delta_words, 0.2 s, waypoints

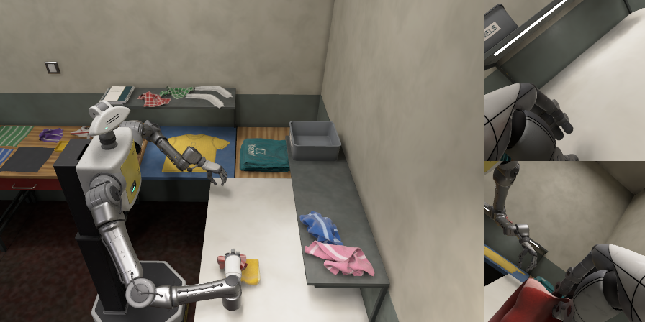R -46 1340 1048, 2 65 76, 2 -76 65, 1, tips 17 43 134, 28 58 137, 7 61 138, -11 52 132. L -130 1382 1611, 25 97 -4, -95 25 17, 28, tips 15 -29 134, 25 -73 136, 6 -73 135, -11 -73 131. Base. Camera 1485, 0 61 80, 100 0 0

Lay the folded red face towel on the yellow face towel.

R right 1 down 15 near 19 tipaway 0 close 1t503532485i492478490m500486492r500500499 L right 0 open 1t500500500i500499500m500500500r500501500 B500500500
